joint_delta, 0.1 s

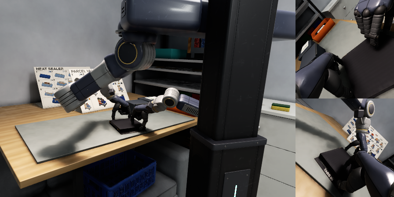R joints 17 13 -79 107 -16 -61 34, 373 123 36, 26 19 -95, 77 55 32, 24, tips 16 19 125, 15 73 126, 6 44 74, -10 40 66, -21 39 60. L joints 49 58 -77 75 87 -74 -62, 511 175 24, 0 1 -100, -18 98 1, 50, tips 14 -3 124, 14 -92 126, 6 -43 74, -10 -40 66, -21 -39 59. Torso joints 623. Base. Camera -546 366 363, 93 -30 -20, -30 -95 4

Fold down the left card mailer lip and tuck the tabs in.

R492505504500502491501484t497514497i500500500m500500500r500500500l500500500 L501498497505501496501499t504499501i504500500m500500500r500500500l500500500 B500500500
